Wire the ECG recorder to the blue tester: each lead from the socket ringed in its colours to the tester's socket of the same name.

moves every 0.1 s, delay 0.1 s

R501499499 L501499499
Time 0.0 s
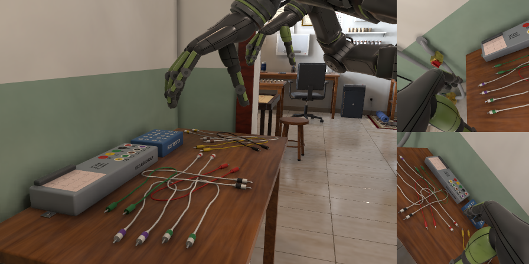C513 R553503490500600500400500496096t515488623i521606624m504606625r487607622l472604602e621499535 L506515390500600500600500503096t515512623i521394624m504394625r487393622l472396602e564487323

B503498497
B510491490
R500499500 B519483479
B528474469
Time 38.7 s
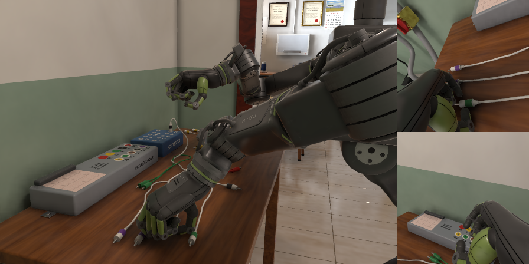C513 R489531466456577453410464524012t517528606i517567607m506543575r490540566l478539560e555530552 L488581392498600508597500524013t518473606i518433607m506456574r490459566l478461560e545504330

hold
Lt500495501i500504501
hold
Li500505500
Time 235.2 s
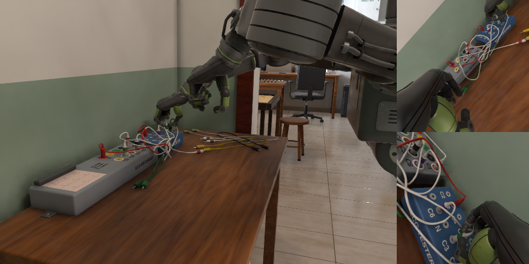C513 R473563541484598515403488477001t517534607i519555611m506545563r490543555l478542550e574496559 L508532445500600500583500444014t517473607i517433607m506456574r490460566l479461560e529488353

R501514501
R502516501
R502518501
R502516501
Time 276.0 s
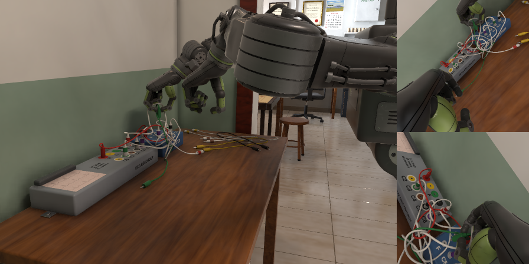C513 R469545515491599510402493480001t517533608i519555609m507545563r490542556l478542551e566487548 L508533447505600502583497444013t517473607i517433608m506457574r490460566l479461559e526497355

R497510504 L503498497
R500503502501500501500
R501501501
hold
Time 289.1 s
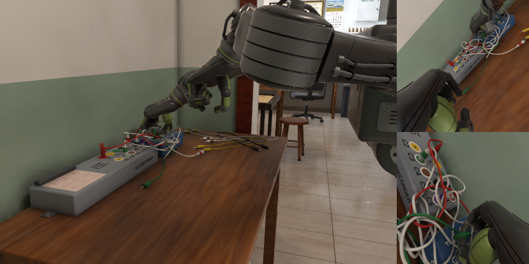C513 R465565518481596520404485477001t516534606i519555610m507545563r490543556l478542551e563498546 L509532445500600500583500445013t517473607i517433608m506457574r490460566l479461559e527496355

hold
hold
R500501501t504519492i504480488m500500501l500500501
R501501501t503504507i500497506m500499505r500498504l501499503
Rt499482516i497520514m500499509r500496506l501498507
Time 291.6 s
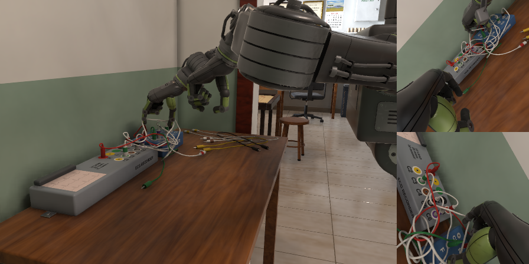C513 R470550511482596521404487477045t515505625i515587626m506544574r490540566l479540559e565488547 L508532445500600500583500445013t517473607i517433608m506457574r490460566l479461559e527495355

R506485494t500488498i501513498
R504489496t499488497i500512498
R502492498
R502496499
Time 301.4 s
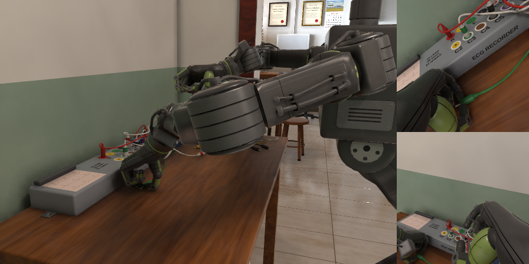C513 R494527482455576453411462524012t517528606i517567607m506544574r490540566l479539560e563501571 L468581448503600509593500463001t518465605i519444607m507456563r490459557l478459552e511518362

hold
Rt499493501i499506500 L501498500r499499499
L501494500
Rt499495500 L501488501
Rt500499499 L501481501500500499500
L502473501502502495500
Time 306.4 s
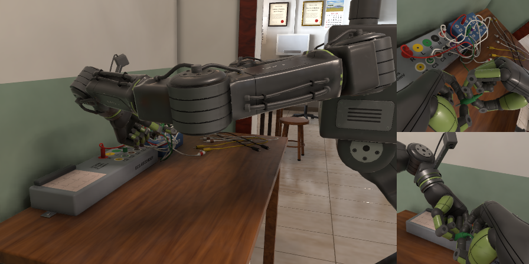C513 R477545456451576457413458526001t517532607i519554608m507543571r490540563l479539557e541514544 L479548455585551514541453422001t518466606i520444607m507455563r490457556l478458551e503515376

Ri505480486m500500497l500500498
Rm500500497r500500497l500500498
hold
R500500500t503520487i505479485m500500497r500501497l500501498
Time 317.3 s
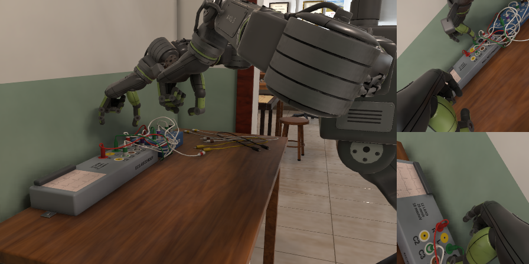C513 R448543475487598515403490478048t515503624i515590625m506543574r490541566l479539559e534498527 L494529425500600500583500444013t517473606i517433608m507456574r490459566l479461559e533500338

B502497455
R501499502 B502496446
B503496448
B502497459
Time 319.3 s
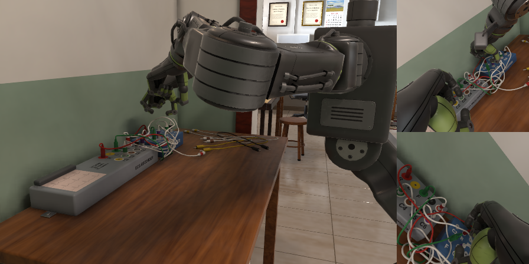C513 R475546510494599509402493520021t516521607i517570608m506543574r490541566l479539559e556499554 L486527462504594535573521435013t517473606i517433608m507456574r490459566l479461559e513502355

R558515509491519499500 L491496528525498498500e500504502
R553521509492517499500 L494496520518499499500
R549531508493515499500t500502500 L497500513511499498500
R540535506494512499500 L499498506506499499500
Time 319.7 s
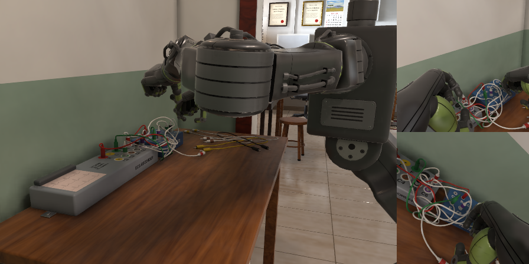C513 R498554514495600498411497546017t517523606i518567608m506543574r490541566l479539559e567502566 L482525473506578562576537446013t517473606i517433608m507456574r490459566l479461559e513504355

R530536505496509499500t500503500
R518532503498506500500t500500499i500498499
R510526501499503500500t500504499i500494498m500500498r500500498l500500498 L501499500
R504518500t500501500i500498500m500500499r500499500l500501500
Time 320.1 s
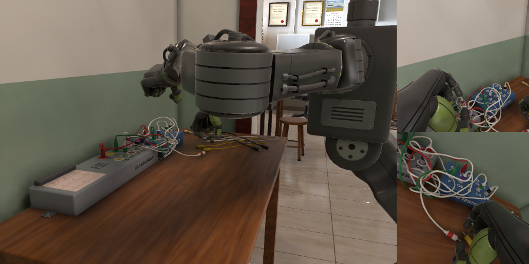C513 R509569515494600493417499556014t517526606i518566607m506543574r490541566l479539559e573512570 L482525474506576565577538448013t517473606i517433608m507456574r490459566l479461559e512505355

R502511501t501505499i501496499m500500498r500500498l500500499
R501504500t500500501i499503501m500500501r500500501l500500501
Rt500499501r500500501
R501499500
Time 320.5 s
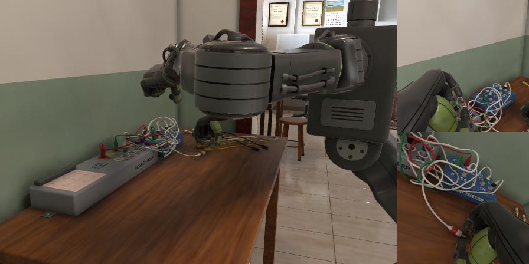C513 R509573515495600493417500556010t517529606i518564607m506543573r490540565l478539559e573516570 L481525474506576565577538448013t517473606i517433608m507456574r490459566l479461559e512505355

hold
R501500501
R500502503
R498505505500501500500
R496508507499502500500
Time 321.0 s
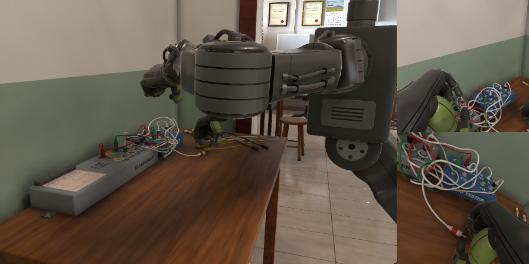C513 R509573516495600493417500556012t517527607i517566608m506543574r490540566l478539559e574516570 L481525474506576565577538448013t517473606i517433608m507456574r490459566l479461559e512505355

R496511508499502500500
R497512507500502500500
R498512505e500504499
R500509502e499501499
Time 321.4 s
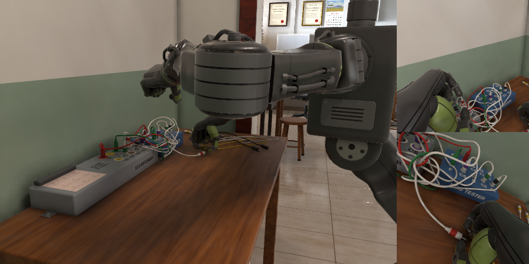C513 R507578519495600493419500559012t517527607i517566608m506543574r490540566l478539559e574519570 L481525474506576565577538448013t517473606i517433608m507456574r490459566l479461559e512505355

R501505500e500501500
R501502500
hold
hold
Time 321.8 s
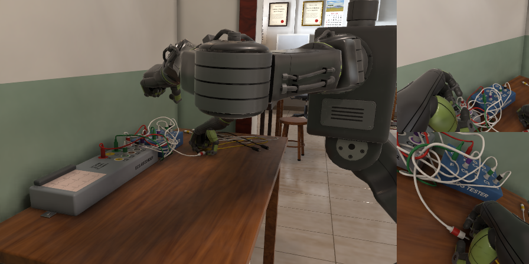C513 R507581519495600493419500559012t517527607i517566608m506543574r490540566l478539559e574519570 L481525474506576565577538448013t517473606i517433608m507456574r490459566l479461559e512505355

hold
R501499500
R501500500
R501501500
R501501500
R501502500
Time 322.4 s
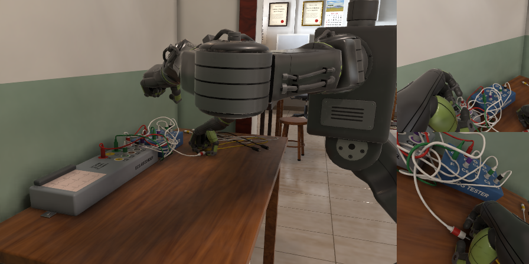C513 R507582519495600493419500559012t517527606i517566608m506543574r490540566l478539559e574520570 L482525474506576565577538448013t517473606i517433608m507456574r490459566l479461559e512505355

hold
R501501500t501505500i501495500
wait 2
Ri500495500
hold
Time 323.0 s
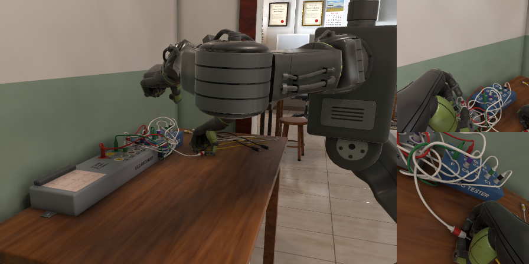C513 R506582519495600493419500559006t518531606i518562607m506543574r490540566l478539559e574520570 L481525474506576565577538448013t517473606i517433608m507456574r490459566l479461559e512505355

R502501501t500502500i500496500
Rt500503500i501496500
Ri501496501
Rt500500499i500499499
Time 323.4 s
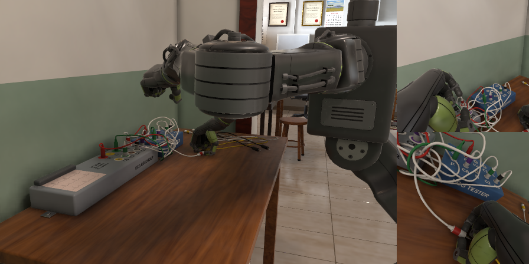C513 R506582519495600493419500559002t518533606i518558607m506543574r490540566l478539559e574520570 L481525474506576565577538448013t517473606i517433608m507456574r490459566l479461559e512505355

Rt500504498i500496498m500500498r500500498l501500498
Rt501508496i501493495m500500497r500500497
Rm500500497l501500497
Rt501509497i502492497m500500497r500500497
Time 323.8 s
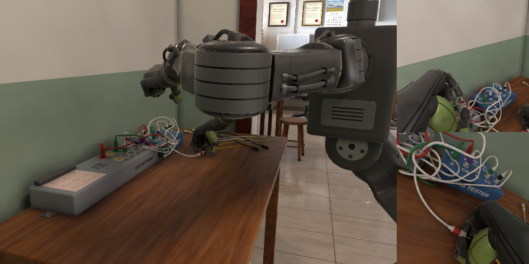C513 R507582519495600493419500559001t518534605i519557607m506543572r490540564l479539558e574520570 L481525474506576565577538448013t517473606i517433608m507456574r490459566l479461559e512505356

Rt501508497m500500497r500500497l501500498
R501501500i501492497m500500497l501500498
Rm500500497r500500497l500500498
hold
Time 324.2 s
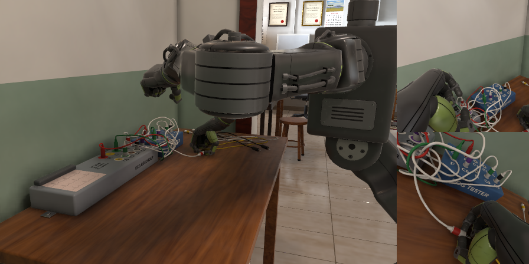C513 R507582519495600493419500559000t518535605i520556607m506543568r490540561l479539555e574520570 L482525474506576565577538448013t517473606i517433608m507456574r490459566l479461559e512505355

Rm500500497r500501497l500500498
hold
hold
R502498501m500501498r500501498l500501499 Lt499506500i499494500
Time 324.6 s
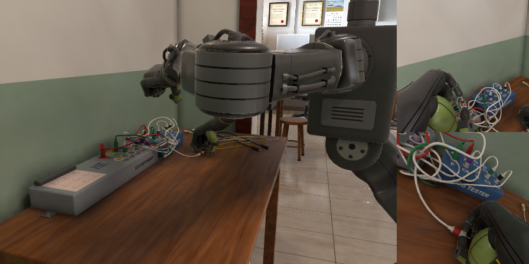C513 R506582519495600493419500559000t518535606i519556607m506543565r490541558l479539553e574520570 L481525474506576565577538448013t517473606i517433608m507456574r490459566l479461559e512505355

R502495501
R501487501499500500500
R500479500498499500500m500501499r499501499l500501499 L502499501
R499472501494496500500 L504500504
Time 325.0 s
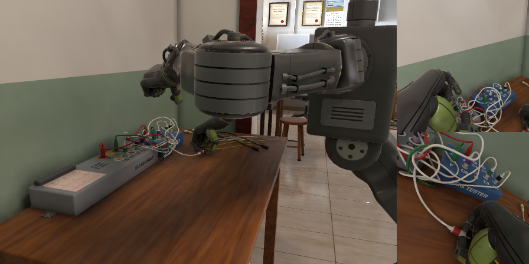C513 R507580519495600492419500559001t518535606i519556607m506544563r490541557l478540552e575519570 L481525474506576565577538448022t516479606i517428608m507456574r490459566l479461559e512505355

R498467502489493499500 L506501509
R496464502483489498500e520483516 L509504517
R494465502479486497500e522485516 L512507525
R493471502476484497500e521493513 L515509532
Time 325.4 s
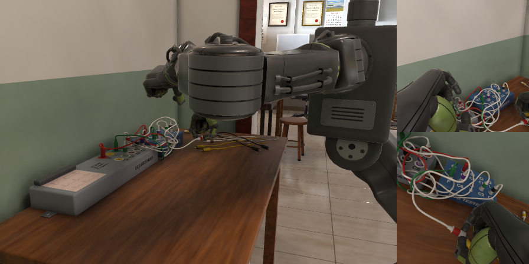C513 R506567519499597477414510550001t518535606i519556607m506545562r490542556l478541551e580513575 L483526478506576565577538448022t516479606i517427608m507456574r490459566l479461559e509506358

R492479502475484496500 L517510536
R492486502475484494500 L518510538
R491490501476484493500 L519511539
R492490500478485492500 L519511539
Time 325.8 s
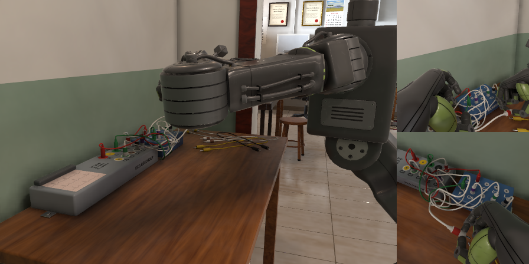C513 R502557518514583446407530521001t518535606i519556608m506545562r490542556l478541551e586512578 L490531493506576565577538448022t516479606i517427608m507456574r490459566l479461559e499512373

R493488499480486492500 L518511537
R494486498482488492500 L516509532e489513540
R495487498485490493500 L514507526
R497489498490492495500 L510504519500500501500
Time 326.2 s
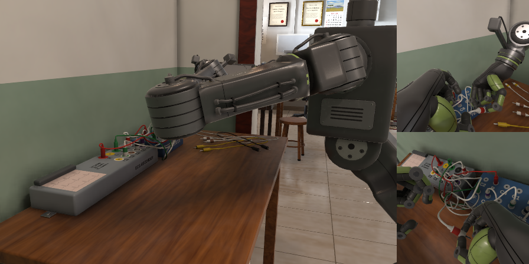C513 R499551518536560429410543491001t518535606i519556608m506545562r490542556l478541551e579518573 L497536509506576565577538448022t516479606i517427608m507456574r490459566l479461559e493520391

R499492498494495497500 L507503512
R500496499497498499500 L504501505
R501498499
hold
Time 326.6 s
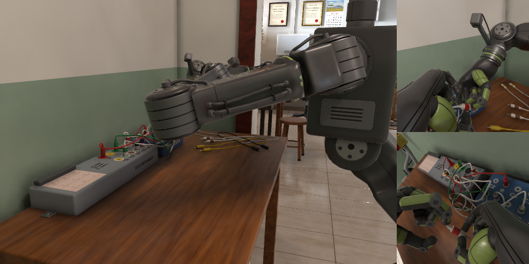C513 R499548517545550426414546479001t518535606i519556608m506545562r490542556l478541551e574519570 L500538515506576565577538448022t516479606i517427608m507456574r490459566l479461559e491523398

hold
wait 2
R501500500
R500500500
hold
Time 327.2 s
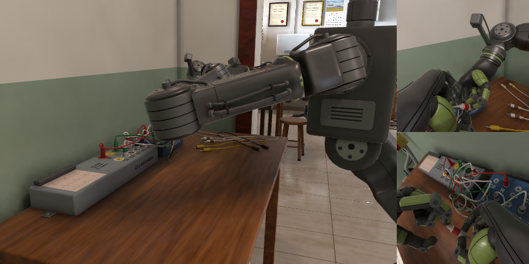C513 R499548517545550426414546479001t518535606i519556608m506545562r490542556l478541551e574519570 L500538515506576565577538448022t516479606i517427608m507456574r490459566l479461559e491523398

hold
hold
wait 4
L499501501499500501500t501495500i501505500
L496505503498500501500
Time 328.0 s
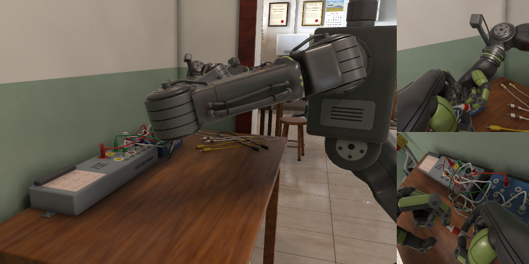C513 R498548517545550426414546479001t518535606i519556608m506545562r490542556l478541551e573519569 L500538515505576565576538448022t516479606i517428608m507456574r490459566l479461559e491523398

L494508504497499501500i501505500
L493510505497498502500t500498500i500503500
L495510506498499502500
L498509507t500498500
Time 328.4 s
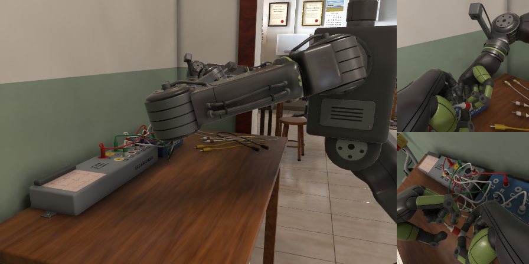C513 R498548517545550426414546479001t518535606i519556608m506545562r490542556l478541551e573519569 L497542517503579562576538448014t517474607i517434608m507456574r490459566l479461559e491523401

L501506506t500501499i500502499
L502503504t500497498i501505498m500500499r500500498l500500499
Lt500500499i500501500m499500501r500501500l501500500
Lt500496499i500503499m500500499r500500498l500500499
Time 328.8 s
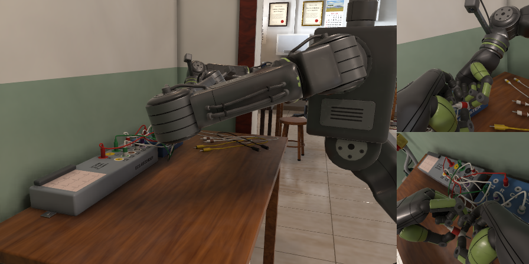C513 R498548517545550426414546479001t518535606i519556608m506545562r490542556l478541551e574519569 L496544519503579561576538448010t517472605i518437606m507456573r490459565l479461559e491525403

Lt500500501i499497501m500500502r500500501l500500501
hold
hold
Li500503501
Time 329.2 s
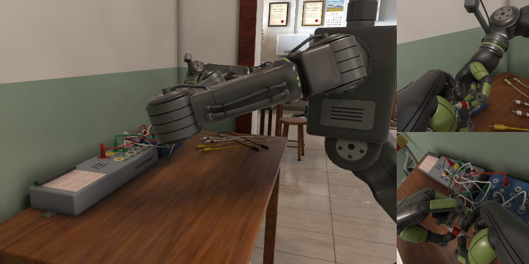C513 R498548517545550426414546479001t518535606i519556608m506545562r490542556l478541551e574519569 L496544519503579561576538448011t517472606i517435607m507456574r490460566l478461559e491526403

Li500504500
Li500505500
Li500505500
Li500505500
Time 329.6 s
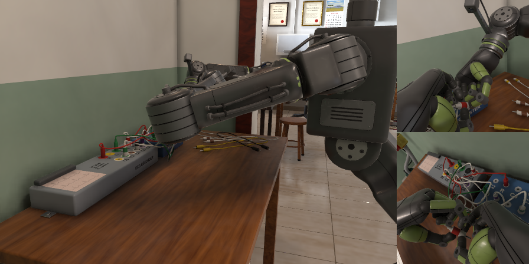C513 R498548517545550426414546479001t518535606i519556608m506545562r490542556l478541551e574519569 L496544519503579561576538448009t517472606i518439608m507456575r490460566l478461560e491526403

Li500505500
Li500505500
Ri502492495r500501500l500501500 Li500505500
Li501505499
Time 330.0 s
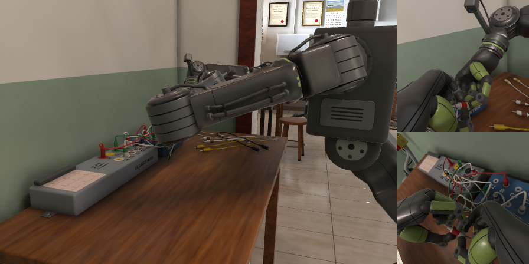C513 R498548517545550426414546479001t518535606i519556608m506545562r490542556l478541551e574519569 L496544519503579561576538448006t517472606i519445608m507456575r490460566l478461560e491526403

Li501505499
Lt500498500i500502499
Lt501490496i502509494m500500497r500500498l501500498
Lt502482492i503515489r500500497
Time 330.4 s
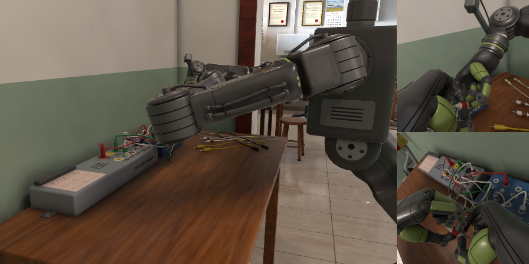C513 R498548517545550426414546479001t518535606i520556607m506545562r490543556l478542551e574519569 L496544519503579561576538448004t517471606i519447608m507456575r490460566l478461560e491525403

Lt502480490i504519486m500500497l501500497
Lt502480489i505521485m500500497r500500497
Lt502482489i505520485m500500497r500500497l501500497
Lt502480488i505522483m500500497
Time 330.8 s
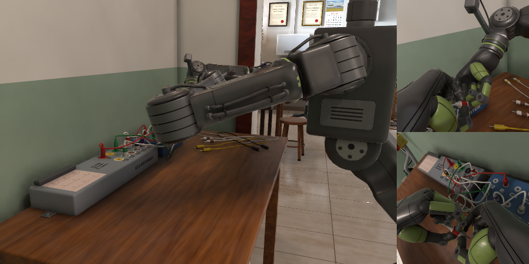C513 R498548517545550426414546479001t518535606i520557607m506545562r490543556l478542551e574519569 L497544519503579561576538448002t518468607i519446610m507455572r490460563l479461556e491525403

Lt502480487m500500497r500500497l500500498
Lm500500497l500500498
L501501501m500500497r500499497l500500498
hold
Lt502480487i505523482m500500497r500499498l500499498
hold
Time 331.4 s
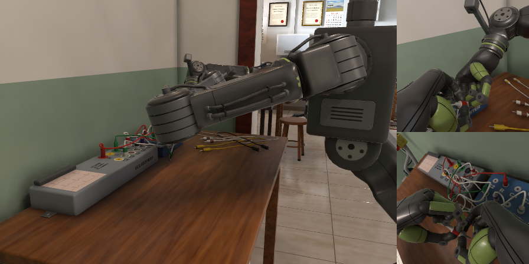C513 R498548517545550426414546479001t518535605i520557607m506545562r490543556l478542551e573519569 L497544519503579561576538448002t518467607i519446610m507454569r490459558l479461553e491526403

Lm500500497r499499498
hold
R501499500 Lm500500497l500499500
hold
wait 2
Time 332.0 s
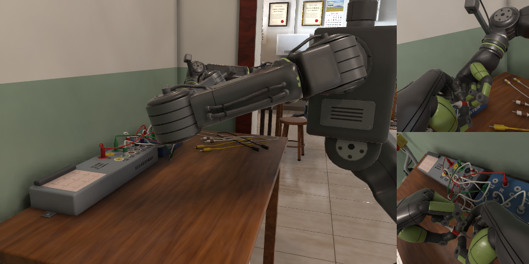C513 R498548518545550426414546479001t518535605i520557607m506545562r490543556l478542551e573519569 L496544519503579561576538448003t518467607i519446610m507453567r490458557l478459551e491526403

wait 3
Rt502507497
hold
Rt501504498i500495497
Rt500501500i500499500
Rt499498500i500502500
Rt500496500i501504500
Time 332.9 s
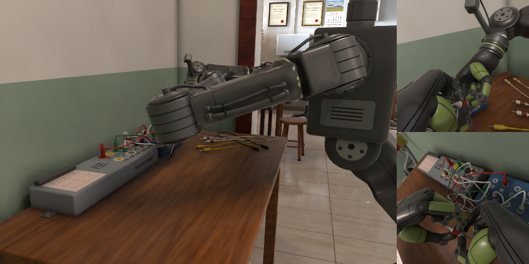C513 R498548518545550426414546479001t518535606i519557608m506545562r490543556l478542551e574519569 L497545519503579561576538448003t518467607i519446610m507453567r490458557l478459551e491526403

Rt500492501i500509499m500499502r500499502l500499501
R501500500i499509499m500499507r500497503l501498503 Lt501483489i504520484m500500497r500499499l500499499
Rt499497500i498505500m500499508r500498506l501498506 Lt500487492i503516488r500499498
Rm500499507r500499504l501499503 Lt500490494i503514491
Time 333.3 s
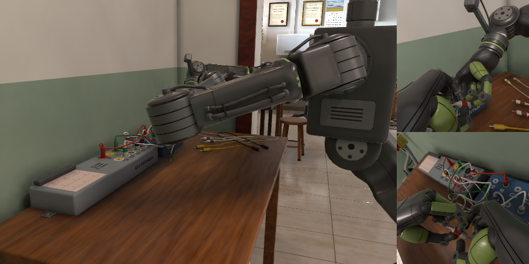C513 R498548517545550426414546479012t518527607i519566607m506544565r490541558l478541552e573519569 L497545519503579561576538448002t518467608i519446610m507453566r490458556l478459551e491526403

Rm500500505r500500503l500500502 Lr500499499
Rr500500502l500500502 Lm500501498
R501498500m500500502
R500497501r500500502
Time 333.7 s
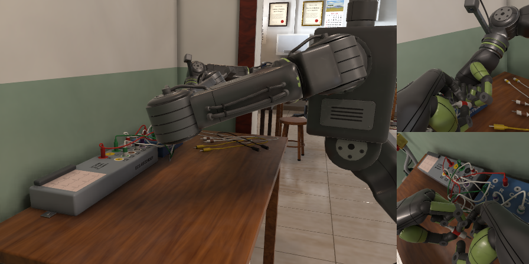C513 R498548518545550426414546479013t517527606i518567608m506544573r490540562l478540556e574519569 L497545519503579561576538448003t518467608i518446610m507453565r490457555l478458550e491526403

R499495506m500500501r500500502l501500502
R498492513501500500500r500500502
R501489519505501502500r500500502 L498498502498500501500
R510487523510502504500l500499501 L494497505495500502500
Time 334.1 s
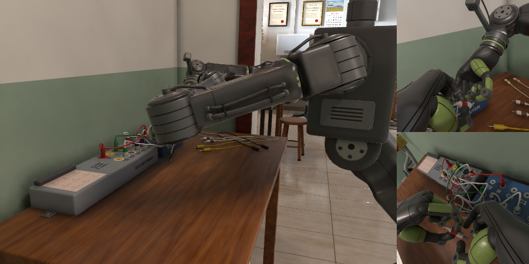C513 R497547520545551426414546479013t517527606i518567608m506543574r490540565l479540559e573518569 L497545519503579561576538448002t518467608i518446610m507454565r490457555l478458550e491526403

R523484525515503507500 L489494511491501503500
R536482524521505510500 L481491519484503505500
R546481522525506512500 L473488526479504506500t500489494i503515490m500501498r500500501
R550481520527506512500e557473525 L467488531475504507500t501487492i504517488e497457552
